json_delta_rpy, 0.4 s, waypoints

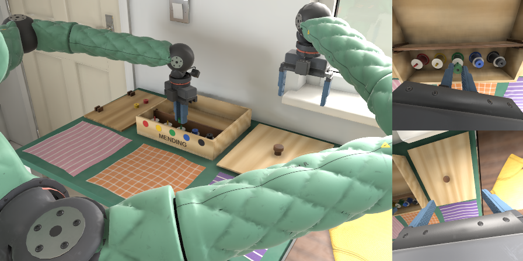R 828 -320 233, 0 0 -100, 0 -100 0, 110. L 765 49 84, 0 0 -100, -26 -97 0, 20. Base. Camera -141 -595 671, 73 47 -50, 54 -84 0

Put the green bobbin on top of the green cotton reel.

{"right": {"position": {"x": -0.4, "y": 0.3, "z": 0.4}, "rotation": {"roll": -0.1, "pitch": -0.1, "yaw": 0.0}}, "left": {"position": {"x": -1.4, "y": 0.3, "z": -12.5}, "grip": 0.13}, "base": {"forward": 0.3, "left": 0.1, "turn_left": 0.0}}
